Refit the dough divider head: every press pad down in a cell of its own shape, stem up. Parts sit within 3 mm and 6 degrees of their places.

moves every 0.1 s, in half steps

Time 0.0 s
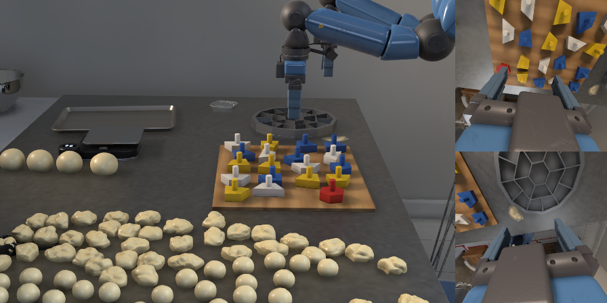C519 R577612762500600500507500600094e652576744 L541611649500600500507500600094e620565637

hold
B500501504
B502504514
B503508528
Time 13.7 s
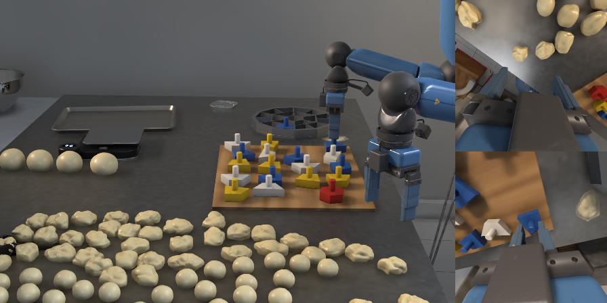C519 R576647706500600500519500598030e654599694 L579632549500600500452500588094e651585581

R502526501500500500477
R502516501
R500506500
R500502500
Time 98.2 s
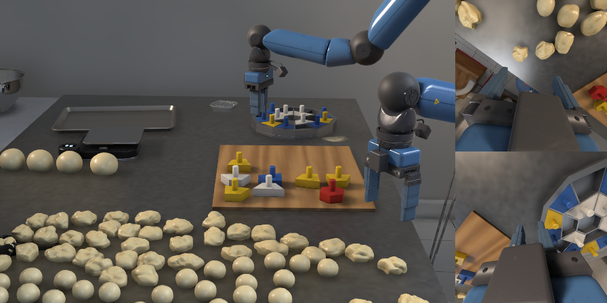C519 R524640745500600500552500585030e598584716 L579632549500600500452500588094e651585581

R480502400
R479500399
R480502400
R479502401
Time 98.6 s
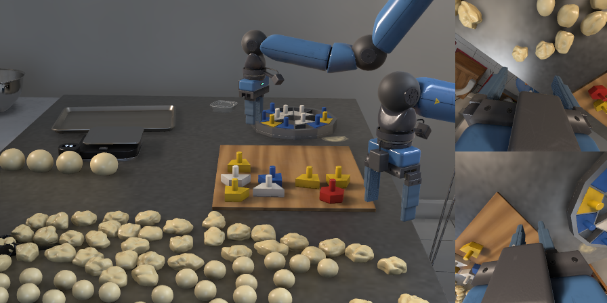C519 R519641723500600500552500585030e597585707 L579632549500600500452500588094e651585581

R479502401
R479500399
R479500399
R480500400
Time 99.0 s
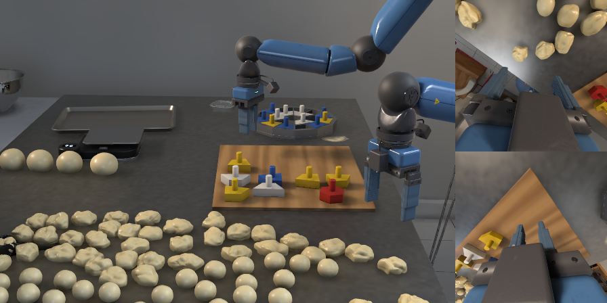C519 R515641700500600500552500585030e595585699 L579632549500600500452500588094e651585581

R482502401
R479502401
R478502400
R480500404
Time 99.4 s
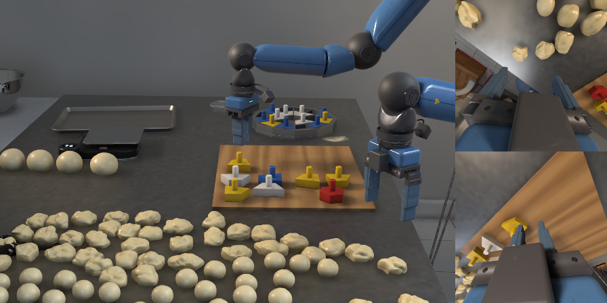C519 R510642678500600500552500585030e590581690 L579632549500600500452500588094e651585581

R485500425
R492500449
R495500476
R500500496
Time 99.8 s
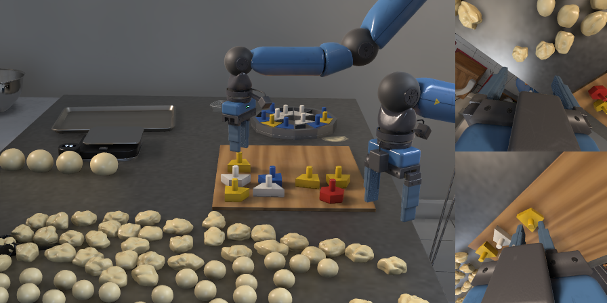C519 R508642668500600500552500585030e586577684 L579632548500600500452500588094e651585581

hold
hold
R499516497
R498532495
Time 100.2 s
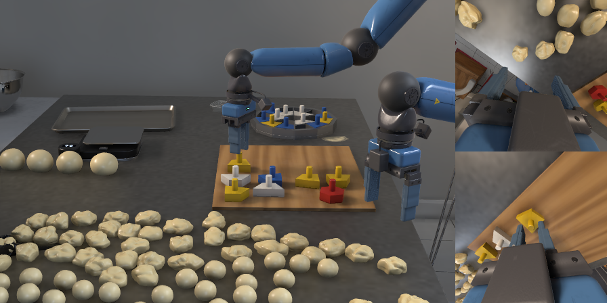C519 R508645668500600500552500585030e586577684 L579632549500600500452500588094e651585581

R499534497
R500526500499500502477
R500516500
R502508501
